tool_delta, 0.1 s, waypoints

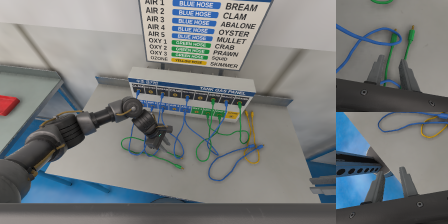R 491 556 96, -53 84 10, 60 29 75, 30. L -9 712 298, 44 88 -17, -39 1 -92, 30. Base. Head 0 54. Camera 791, 0 81 58, 100 0 0

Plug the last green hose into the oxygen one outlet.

R500501500499500500500 L487498537500500499496 B501500499 E495504
